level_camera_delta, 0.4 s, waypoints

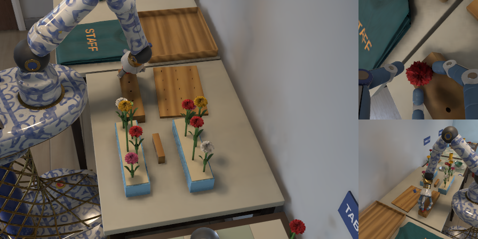R -161 1156 1406, -28 76 59, 32 65 -68, 48, tips 0 -32 147, 28 16 147, -28 16 147. Base. Camera 1225, 3 72 70, 100 -4 0

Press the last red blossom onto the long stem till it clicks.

R500503501499502499497t500501500i499500500m501500500 B500500500
